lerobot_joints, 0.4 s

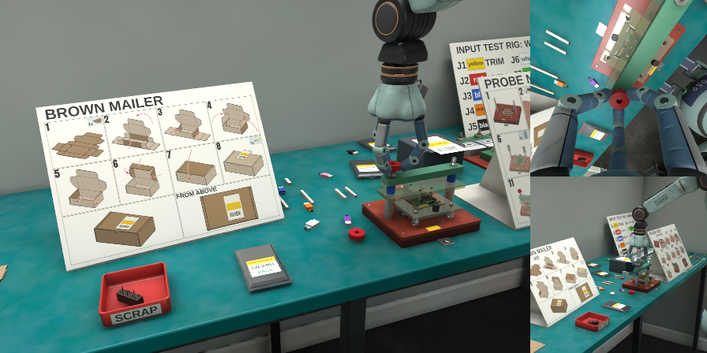R joints -11 2 113 -3 53 -167, 380 75 138, 0 0 -100, -100 1 0, 23, tips 0 -19 146, 18 10 146, -16 9 146. Torso joints 163. Base. Camera -232 486 424, 89 -24 -39, -28 -96 -5
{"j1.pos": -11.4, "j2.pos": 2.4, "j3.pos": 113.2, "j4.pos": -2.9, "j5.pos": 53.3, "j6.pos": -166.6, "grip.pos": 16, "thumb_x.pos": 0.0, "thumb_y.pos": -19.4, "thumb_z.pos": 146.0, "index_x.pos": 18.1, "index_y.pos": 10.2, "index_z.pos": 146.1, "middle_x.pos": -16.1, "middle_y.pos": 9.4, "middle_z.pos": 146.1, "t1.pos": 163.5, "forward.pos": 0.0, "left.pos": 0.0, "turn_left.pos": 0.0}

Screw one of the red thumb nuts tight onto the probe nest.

{"j1.pos": -11.4, "j2.pos": 2.7, "j3.pos": 113.6, "j4.pos": -2.9, "j5.pos": 52.6, "j6.pos": -166.6, "grip.pos": 6, "thumb_x.pos": 0.0, "thumb_y.pos": -11.8, "thumb_z.pos": 142.8, "index_x.pos": 6.0, "index_y.pos": 3.3, "index_z.pos": 140.1, "middle_x.pos": -5.8, "middle_y.pos": 4.3, "middle_z.pos": 141.0, "t1.pos": 163.5, "forward.pos": 0.0, "left.pos": 0.0, "turn_left.pos": 0.0}
